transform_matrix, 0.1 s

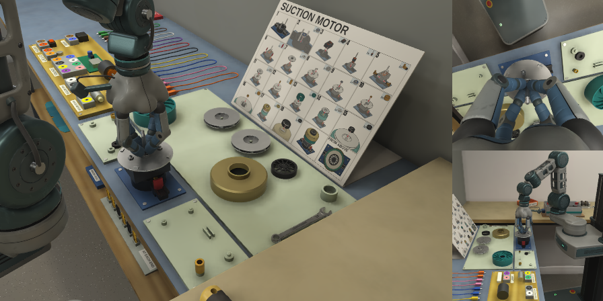R 376 -67 895, 1 0 -100, 95 31 1, 11, tips 0 -17 156, 11 0 157, 0 14 159, -11 0 157. Base. Camera 22 -642 1349, 58 57 -58, 71 -71 1
matrix: -0.308 0.951 0.011 0.376 0.951 0.308 0.003 -0.067 0.000 0.011 -1.000 0.895; gripper: 0.011; thumb: 0.000 -0.017 0.156; index: 0.011 0.000 0.157; middle: 0.000 0.014 0.159; ring: -0.011 0.000 0.157
base: 0.000 0.000 0.000

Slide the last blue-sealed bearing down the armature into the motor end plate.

matrix: -0.310 0.951 0.000 0.375 0.951 0.310 0.002 -0.068 0.002 0.001 -1.000 0.893; gripper: 0.006; thumb: 0.000 -0.015 0.145; index: 0.113 0.000 0.147; middle: 0.000 -0.001 0.136; ring: -0.113 0.000 0.147
